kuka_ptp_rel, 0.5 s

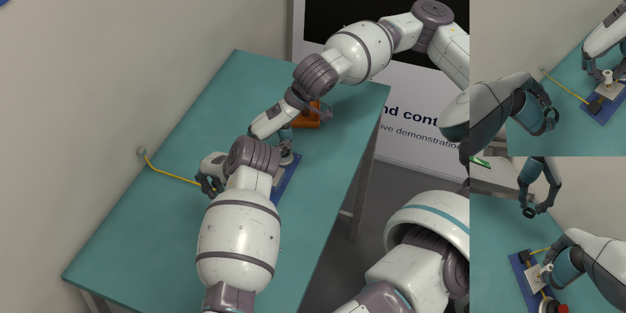R joints 129 24 -81 116 76 -67 36, 599 177 114, 0 0 -100, 50 86 0, 15, tips 22 40 153, 30 75 154, 5 76 154. L joints 3 92 56 138 77 -82 56, 552 366 157, 0 0 -100, -100 -10 0, 31, tips 21 -34 153, 30 -84 154, 5 -86 154. Torso joints 281. Camera -91 822 1133, 54 -42 -73, -65 -75 -5

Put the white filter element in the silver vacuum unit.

R: PTP_REL {A1 0.34, A2 0.32, A3 -0.51, A4 0.71, A5 -0.28, A6 0.87, A7 0.15}
R: GRIP(0.2)
L: PTP_REL {A1 0.10, A2 0.01, A3 0.10, A4 0.00, A5 0.11, A6 -0.09, A7 -0.02}
L: GRIP(16.1)
SET_torso({t1 -0.9})
